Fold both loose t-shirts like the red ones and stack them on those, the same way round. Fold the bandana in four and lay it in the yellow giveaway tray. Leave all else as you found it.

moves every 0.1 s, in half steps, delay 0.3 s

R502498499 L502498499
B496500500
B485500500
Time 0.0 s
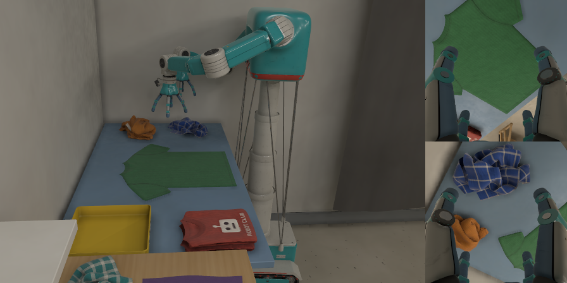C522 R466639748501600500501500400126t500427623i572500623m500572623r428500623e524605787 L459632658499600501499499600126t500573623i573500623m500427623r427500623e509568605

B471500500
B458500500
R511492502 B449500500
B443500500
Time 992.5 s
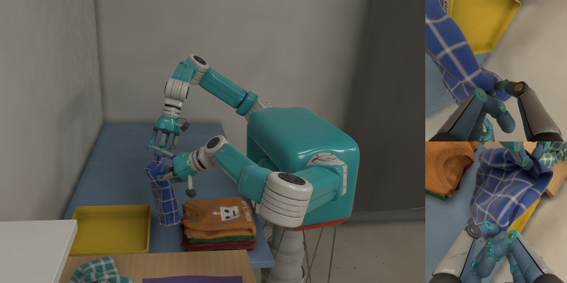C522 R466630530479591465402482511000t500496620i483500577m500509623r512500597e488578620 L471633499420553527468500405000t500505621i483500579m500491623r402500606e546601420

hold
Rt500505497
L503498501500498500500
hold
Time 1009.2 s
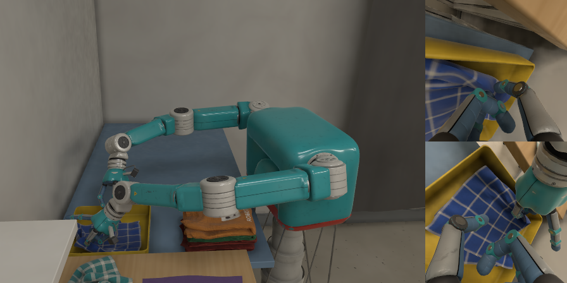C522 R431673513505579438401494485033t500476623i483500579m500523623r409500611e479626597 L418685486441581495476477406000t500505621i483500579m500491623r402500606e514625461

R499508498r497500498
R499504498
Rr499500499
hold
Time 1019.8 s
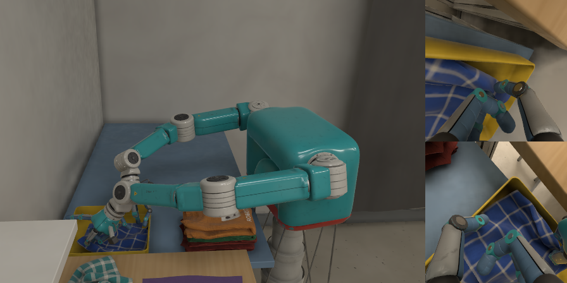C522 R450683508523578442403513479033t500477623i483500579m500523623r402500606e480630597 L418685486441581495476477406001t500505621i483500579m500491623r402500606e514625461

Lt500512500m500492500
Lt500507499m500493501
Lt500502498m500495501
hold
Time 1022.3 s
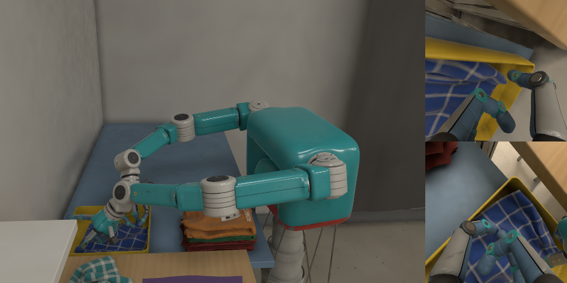C522 R449683508523578441403513479005t500492620i483500579m500510623r402500606e479631597 L418685486441581495476477406040t500530624i483500579m500477623r402500606e514625461

R505486513480496499500 L506472504
R504484516476494499500 L506472504505502502500
R505484518472494500500 L507476506505502502500
R505484518472494500500e500528543 L507482506507502502500
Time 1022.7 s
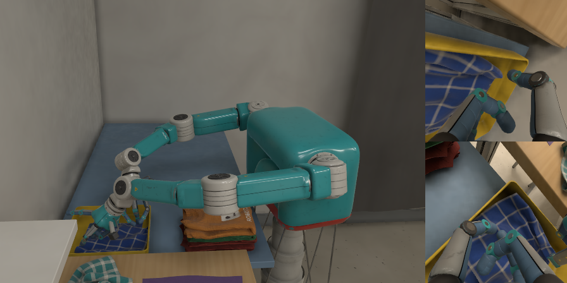C522 R450681509525571434404511475005t500492620i483500579m500510623r402500606e478633603 L419680487441580496476478406040t500530624i483500579m500477623r402500606e514622458

R503486518472496500500e500528539 L504488511509504501500
R503488518474496499500 L503496518509506501500
R505490518476496499500 L503498529511508502500
R504492516478496498500 L503500540515510501500
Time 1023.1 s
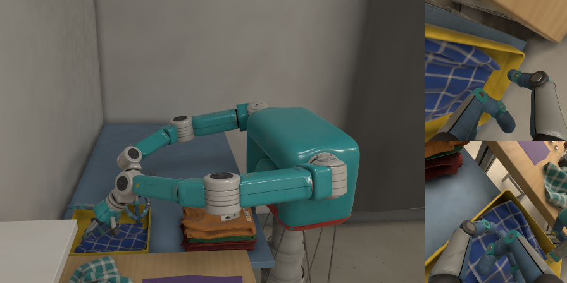C522 R451677513528557423405505470005t500492620i483500579m500510623r402500606e478639612 L419676488440580502474482405040t500530624i483500579m500477623r402500606e515620456

R502494512483498500500 L501500547515512501500
R503496507487498501500 L501502547513512501500e494506513
R503498503491498499500 L501502540509510501500e493506516
L500502534507508502500
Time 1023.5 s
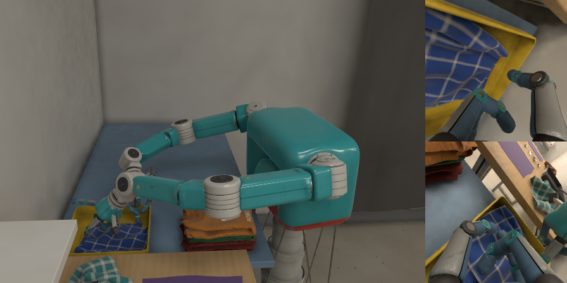C522 R451675516530546416405501467005t500492620i483500579m500510623r402500607e479643617 L420676495440579512468491406040t500530624i483500579m500477623r402500606e515622456

L504510533506506500500
L503514531504504500500
L502518527503504501500
L502520523503504501500
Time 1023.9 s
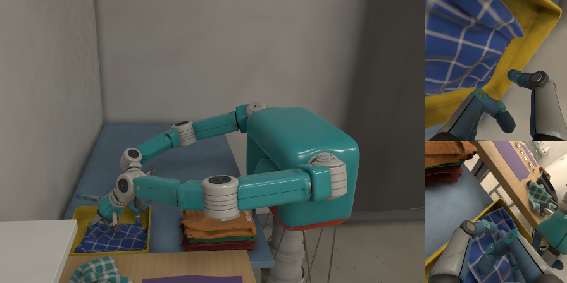C522 R451675517530543415406500467005t500492620i483500579m500510623r402500607e480645619 L420678505441577523461497408040t500530624i483500579m500477623r402500606e514625459

L503520518503504501500
L503518518
L502516516500502500500
L502514512
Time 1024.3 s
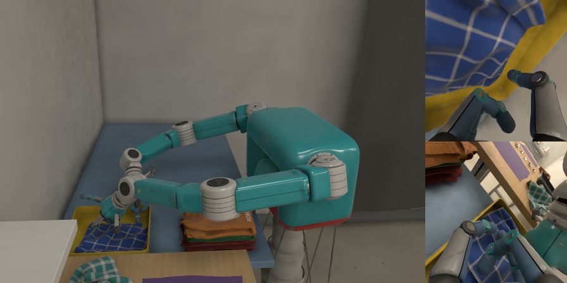C522 R451675517530543415406500467005t500492620i483500579m500510623r403500607e480645619 L420683510441576526459499409040t500530624i483500579m500477623r402500606e514628462

L502508506
hold
hold
hold
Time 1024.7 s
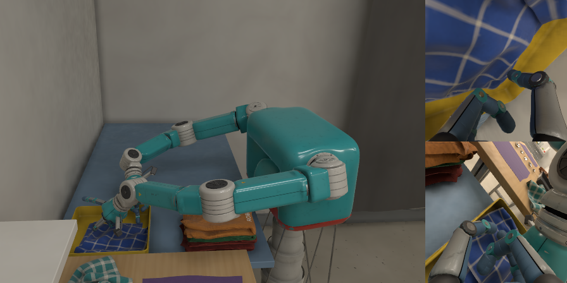C522 R451675517530543415406500467005t500492620i483500579m500510623r403500607e480645619 L420686513441576526458499409040t500530624i483500579m500477623r402500606e513630464

Lt500488502
Lt500484499
Lt500480495
Lt500478490
Lt500480490
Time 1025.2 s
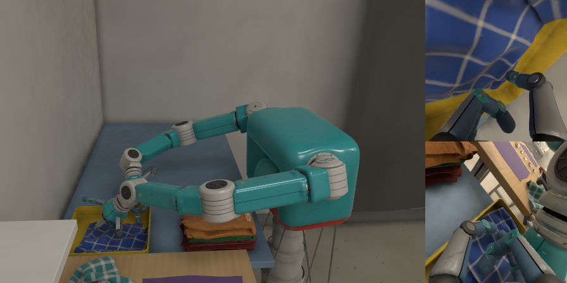C522 R451675517530542415406500467005t500492620i483500579m500510623r403500607e480645619 L420686513441577526458499409031t500521625i483500579m500477623r402500606e513630464

Lt500482491
Lt500488493
hold
Lt500497497
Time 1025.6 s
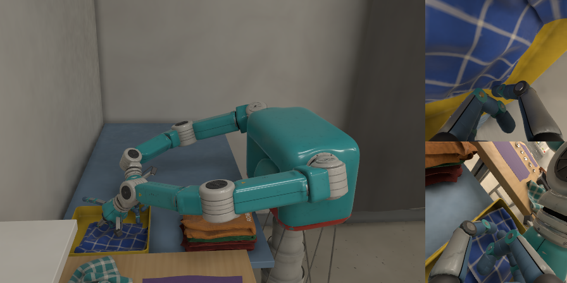C522 R451675517530543415406500467005t500492620i483500579m500510623r403500607e480645619 L420686513441577526458499409005t500496614i483500579m500477623r402500606e513630464

hold
hold
L498504501
L496510500
L495514498
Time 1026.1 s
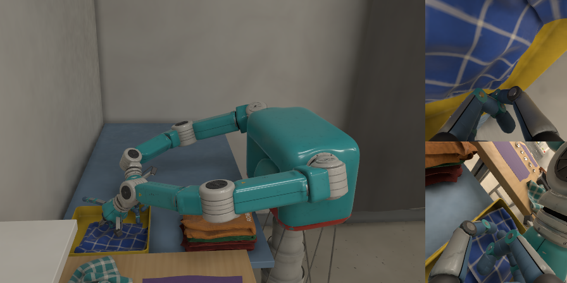C522 R451675517530543415406500467005t500492620i483500579m500510623r403500607e480645619 L420686513441576526458499409000t500489609i483500579m500477623r402500606e513630464

L494516496
L495518498
L496516500
L497510499
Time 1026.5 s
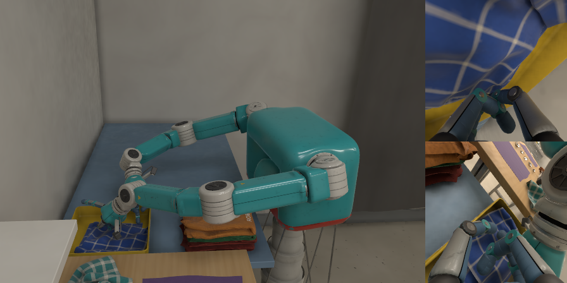C522 R451675517530543415406500467005t500492620i483500579m500510623r403500607e480645619 L419690512441577526458499409000t500489609i483500579m500477623r402500606e513633466

L500508500
L501506502
hold
L502502499
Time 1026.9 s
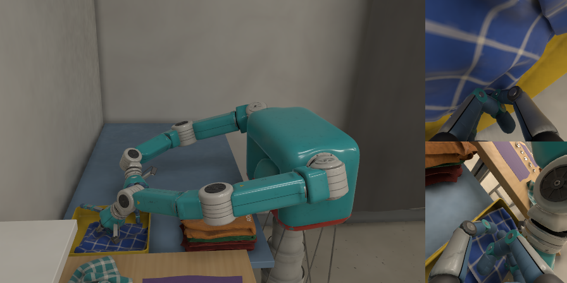C522 R451675517530543415406500467005t500492620i483500579m500510623r403500607e480645619 L418693512441576526458499409000t500489609i483500579m500477623r402500606e513636468

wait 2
L497500499
L496498500
L494498500
L492498501
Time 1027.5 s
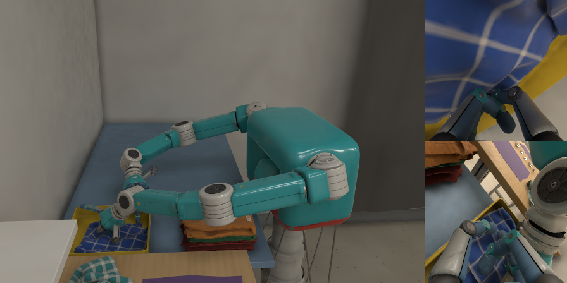C522 R451675517530542415406500467005t500492620i483500579m500510623r403500607e480645619 L418693512441576527458499409000t500489609i483500579m500478623r402500606e513636469

L490500502
L490500502501500502500
L490500502
L490500502501500502500
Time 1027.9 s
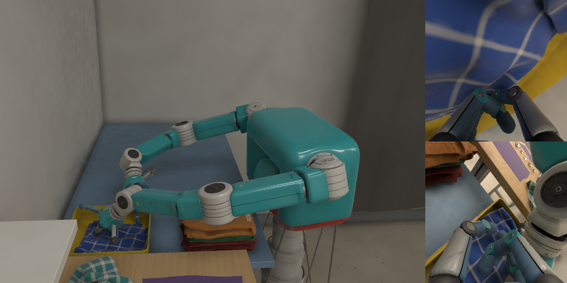C522 R451675517530543415406500467005t500492620i483500579m500510623r403500607e480645619 L416693512441576527458499409000t500489609i483500579m500478623r402500606e513637472

L490498502499500503500
L493498503499500503500
L496498501501500502500
hold
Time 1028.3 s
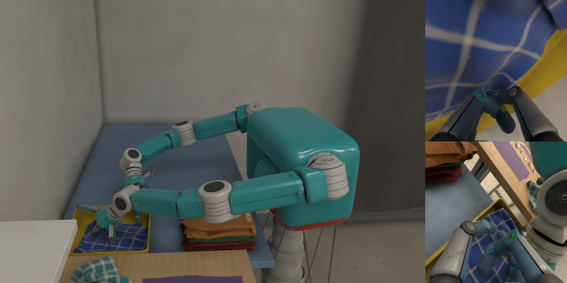C522 R451675517530542415406500467005t500492620i483500579m500510623r403500607e480645619 L414693513441576527458499409000t500489609i483500579m500478623r402500606e512638476

L500498500
hold
hold
L498498501499500503500
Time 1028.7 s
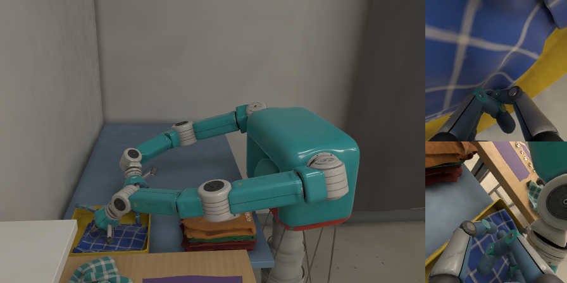C522 R451675517530542415406500467005t500492620i483500579m500510623r403500607e480645619 L413693513440575528457499410000t500489609i483500579m500478623r402500606e512638476

L494498502498498505500
L493498503496498506500
L492496501496498506500
L492496501498498505500
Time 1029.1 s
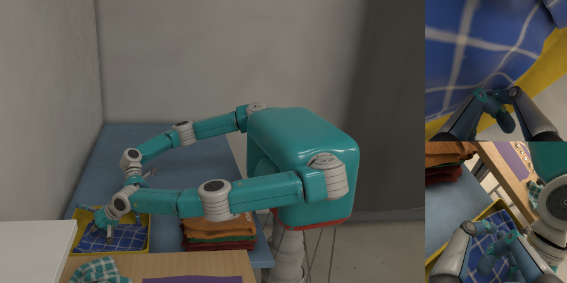C522 R451675517530542415406500467005t500492620i483500579m500510623r403500607e480645619 L412693513439574527458498409000t500489609i483500579m500478623r402500606e512638477

L493496503498498507500
L493496503497498508500
L494498502496498506500
L494496502498498505500
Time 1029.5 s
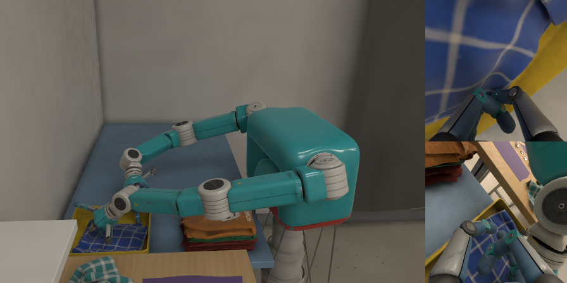C522 R451675517530542415406500467005t500492620i483500579m500510623r403500607e480645619 L410693513436572525459495409000t500489609i483500579m500478623r402500606e512638479

L494496500498498505500
hold
hold
L501498502
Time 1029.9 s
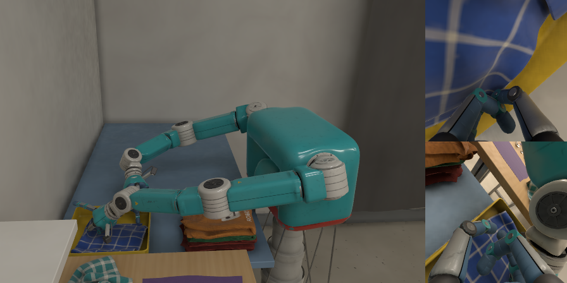C522 R451675517530542415406500466005t500492620i483500579m500510623r403500607e480645619 L409693514432570522461491409000t500489609i483500579m500478623r402500606e512639481

hold
hold
hold
hold
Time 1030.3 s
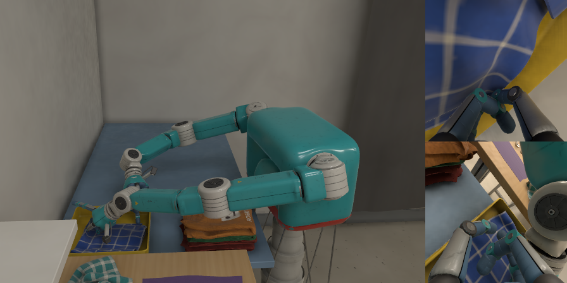C522 R451675517530542415406500467005t500492620i483500579m500510623r403500607e480645619 L408693514432570522461490408000t500489609i483500579m500477623r402500606e512639481

hold
L502500499
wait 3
R503502501504498500500
R504504500507496502500
R504504500510496503500
R504504500510496503500
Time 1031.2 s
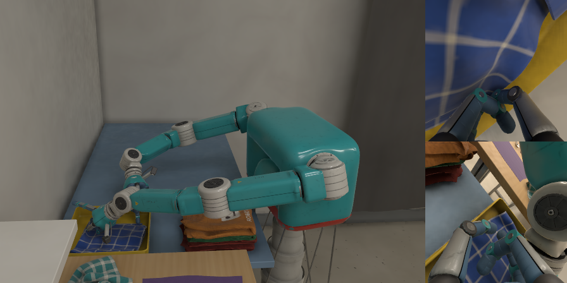C522 R451675517530543415406500466005t500492620i483500579m500510623r403500607e480646619 L408693514431569522461491408000t500489609i483500579m500478623r402500606e512639482

R503504501510496503500
R503504503510496503500
R503504503510496503500
R505504502508496505500 L500498500498500501500
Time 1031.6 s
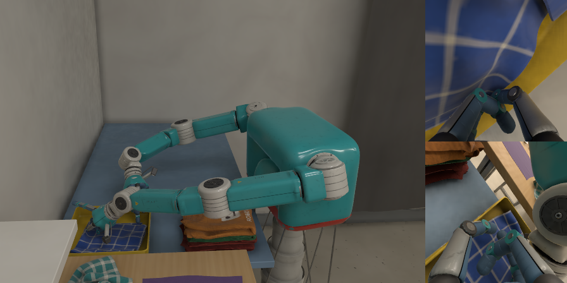C522 R452676517532550420407500463005t500492620i483500579m500510623r404500608e479642616 L408693514431569522461491408000t500489609i483500579m500478623r402500606e512639482

R504504500508496505500
R503504503510496503500
R503504503510494503500
R505504502508496503500
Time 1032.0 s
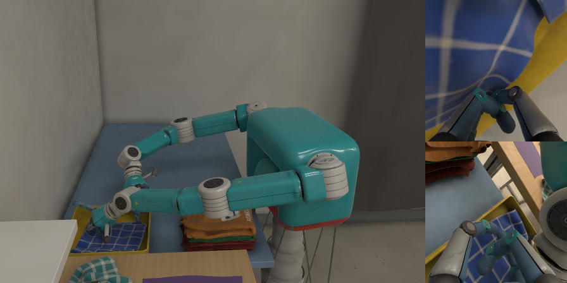C522 R452677517533556424408499460005t500492620i483500579m500510623r404500608e479641616 L408693514431569522461490408000t500489609i483500579m500477623r402500606e512639482

R504502500505498502500
hold
hold
hold
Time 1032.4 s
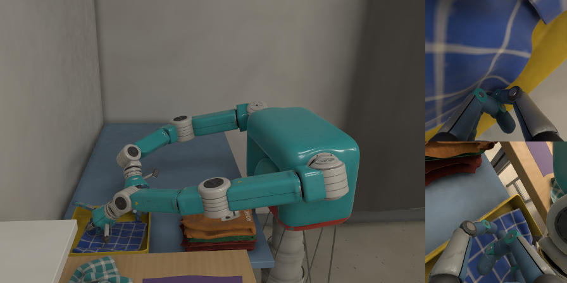C522 R453678518533561428410499457005t500492620i483500579m500510623r404500608e478638614 L408693514431569522461490408000t500489609i483500579m500477623r402500606e512639482

R503494501 L503494501
R503488501 L502488499
R500480500 L500480500
R502474499 L501478502
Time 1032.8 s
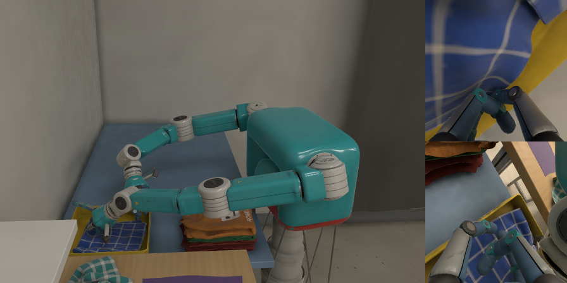C522 R453678518534562429410500457005t500492620i483500579m500510623r403500608e478638614 L408693514431570522461490408000t500489609i483500579m500477623r402500606e512639481

R502470499 L503478501
R500466500 L502482499
R501460502e495474504 L503484497502498499500
R503454501 L507488495501496497500
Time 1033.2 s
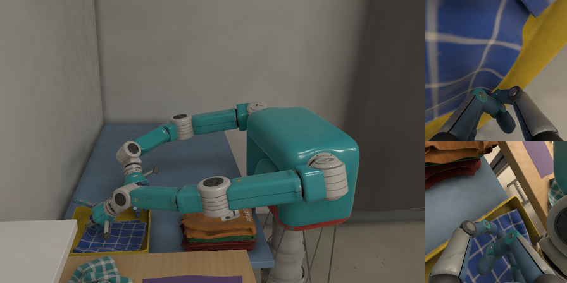C522 R453675518534562429410500457005t500492620i483500579m500510623r402500606e478636614 L408690514431569521461490408000t500489609i483500579m500477623r402500606e512637480

R503454501 L511490485502490495500e498480479
R503458503 L517492478503484492500e498478473
R504464516505502502500 L519492471503482490500
R505466528508504505500 L519492471505480490500
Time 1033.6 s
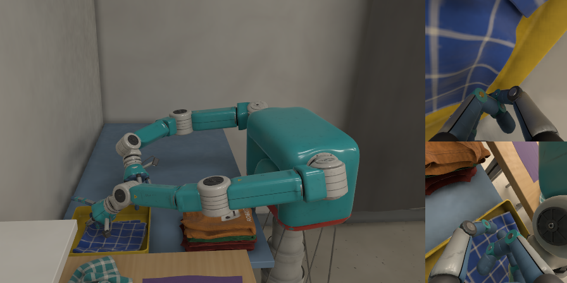C522 R453666518534562429410500457005t500492620i483500579m500510623r402500606e477631615 L409687513432570520463491407000t500489609i483500579m500477623r402500606e512635477

R507470545513506510500 L513494473503480490500
R510472558518508512500 L510496475503484492500
R510474571520512514500 L507498478502486493500
R512478579522514517500e513440572 L505498479502486495500
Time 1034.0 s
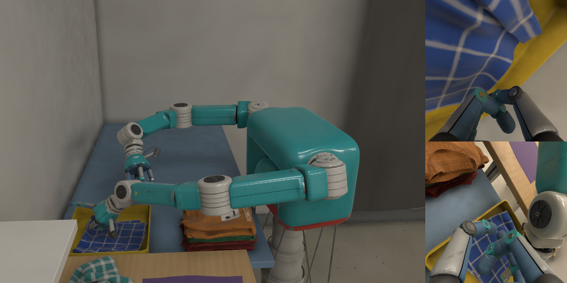C522 R453659524529567432408499460005t500492620i483500579m500510623r402500606e476624622 L413686506435575512478496403000t500489609i483500579m500477623r402500606e512630471

R511480584522514519500 L504500483502488495500
R513484587524514518500 L504500481502488495500
R513488583524514518500 L502500484500490496500
R511490577522514517500 L502500489501492497500
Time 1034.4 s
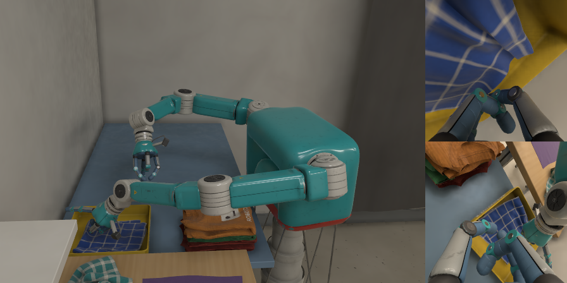C522 R455655541513580442405493469005t500492620i483500579m500510623r402500606e479612637 L413687501438578507488499401000t500489609i483500579m500477623r402500606e512630470

R510494569517512517500 L501500491501494497500
R510496558514510514500 L500500489499494498500
R507496534509506507500
R502496512 L502498499
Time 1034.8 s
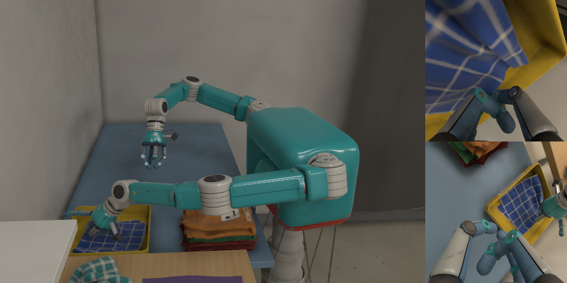C522 R456653556498588453404486476005t500492620i483500579m500510623r402500606e484605647 L414687498439579504494500400000t500489609i483500579m500477623r402500606e512630470

hold
R502498499500500500500
hold
hold
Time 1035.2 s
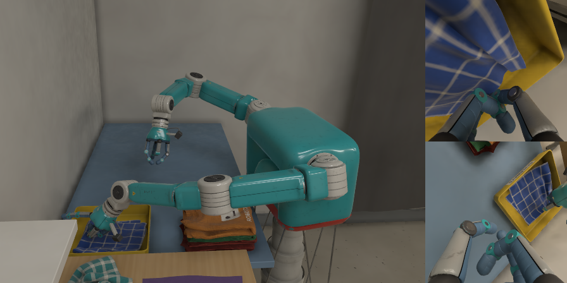C522 R457653563493591458404482479005t500492620i483500579m500510623r402500606e487602652 L413688497440580502496500400000t500489609i483500579m500477623r402500606e512630471

Lt500505505
Lt500517511
Lt500513506
Lt500513504
Lt500513503
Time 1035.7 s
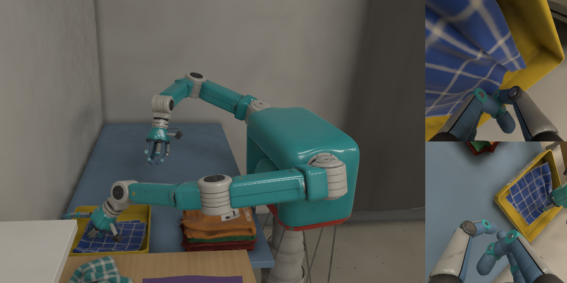C522 R457653562492591458404482479005t500492620i483500579m500510623r402500606e487602652 L413688497440580502496500400001t500492612i483500579m500477623r402500606e512630471

Lt500512503
hold
hold
hold
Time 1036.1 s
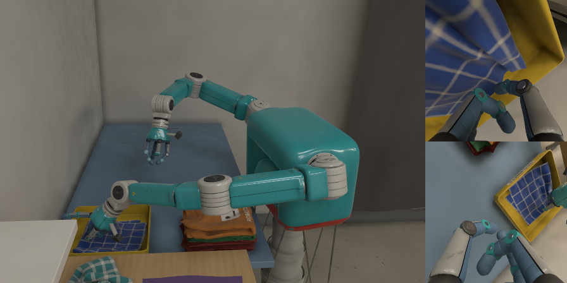C522 R457653562492591458404482479005t500492620i483500579m500510623r402500606e487602652 L413688497440580502496500400020t500510619i483500579m500477623r402500606e512630471

hold
Lt500499501m500507501
hold
Lm500507501
Lm500509499
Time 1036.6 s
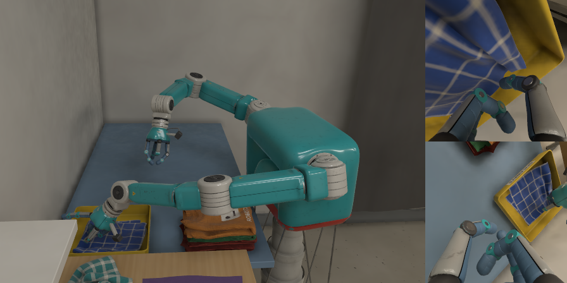C522 R457653562492591458404482479005t500492620i483500579m500510623r402500606e487602652 L413688497440580502496500400025t500515620i483500579m500477623r402500606e512630471

hold
hold
hold
hold
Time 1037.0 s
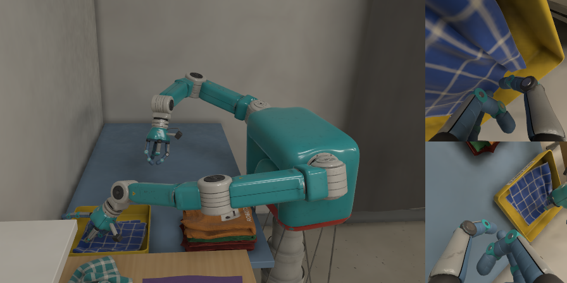C522 R457653562492591458404482479005t500492620i483500579m500510623r402500606e487602652 L413688497440580502496500400014t500514621i483500579m500488624r402500606e512630471

hold
L503502501498498501500
L503506501496498500500
L504508500495498498500
L504510500496498500500
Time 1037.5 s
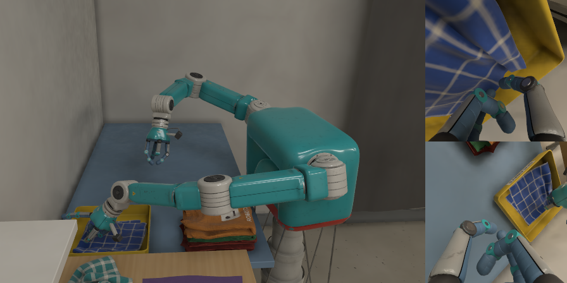C522 R457653562492591458404482479005t500492620i483500579m500510623r402500606e487602652 L413688497440580502496500400011t500514621i483500579m500490623r402500606e512630471

L503510501
L503510501
L503506501
L501502502
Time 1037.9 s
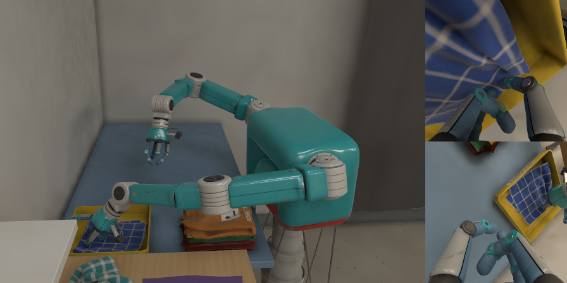C522 R457653562492591458404482479005t500492620i483500579m500510623r402500606e487602652 L414691497440580499497496400011t500514621i483500579m500490623r402500606e512632473

L500500500
hold
hold
hold
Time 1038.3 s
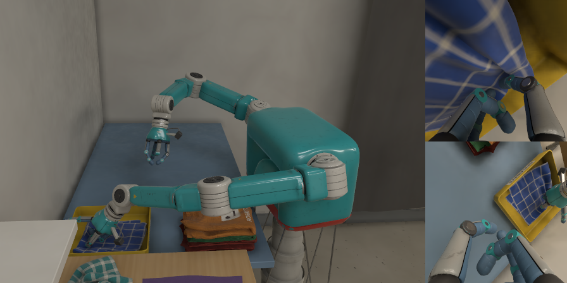C522 R457653562492591458404482479005t500492620i483500579m500510623r402500606e487602652 L414693497440580499497496400011t500514621i483500579m500490623r402500606e512633474

hold
hold
L503494501
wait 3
Lt500512500
hold
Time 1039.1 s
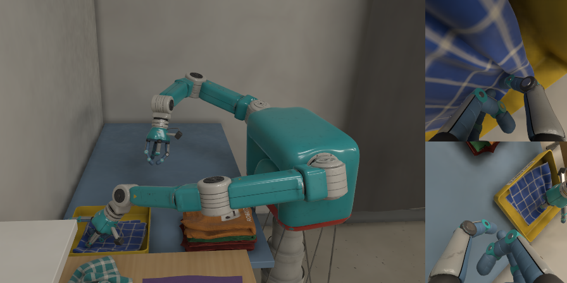C522 R457653562492591458404482479005t500492620i483500579m500510623r402500606e487602652 L414693497440580499497496400011t500514621i483500579m500490623r402500606e512632473

Lt500513500
Lt500514500
Lt500512500
Lt500510501
Lt500508502
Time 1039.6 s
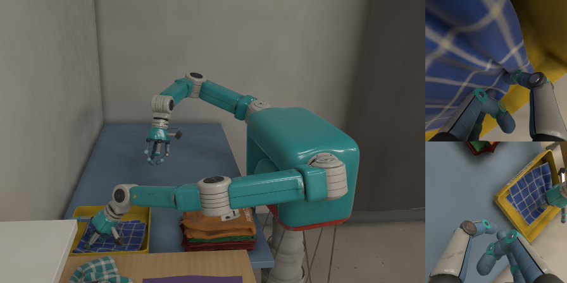C522 R457653562492591458404482479005t500492620i483500579m500510623r402500606e487602652 L414693497440580499497496400025t500528621i483500579m500490623r402500606e512632473

hold
hold
hold
hold
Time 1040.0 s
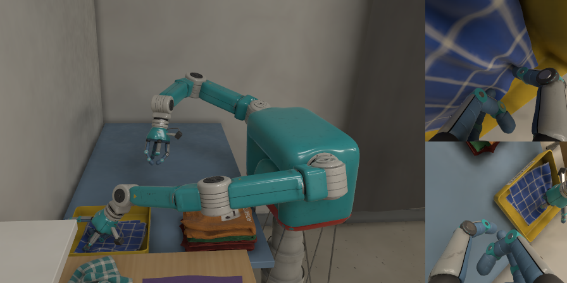C522 R457653562492591458404482479005t500492620i483500579m500510623r402500606e487602652 L414693497440580499497496400038t500541623i483500579m500490623r402500606e512632473

Lt500516500
Lt500515500
Lt500513500
Lt500509500
Lt500508500
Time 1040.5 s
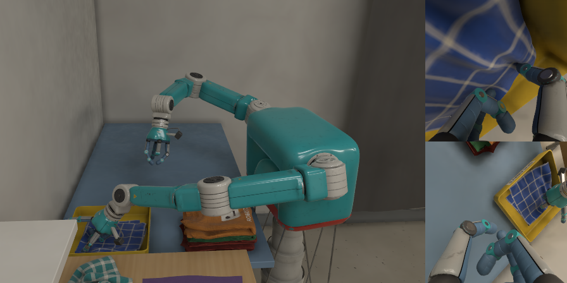C522 R457653562492591458404482479005t500492620i483500579m500510623r402500606e487602652 L414693497440580499497496400051t500554624i483500579m500490623r402500606e512632473

Lt500508500
Lt500506500
hold
hold
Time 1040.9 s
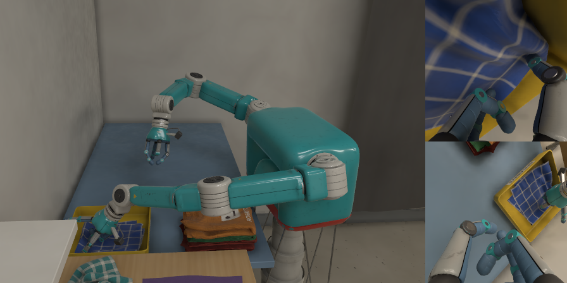C522 R457653562492591458404482479005t500492620i483500579m500510623r402500606e487602652 L414693497440580499497496400061t500564624i483500579m500490623r402500606e512632473

Lt500501499
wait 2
L502498499
L502500499502502499500
L502502499504502500500
hold
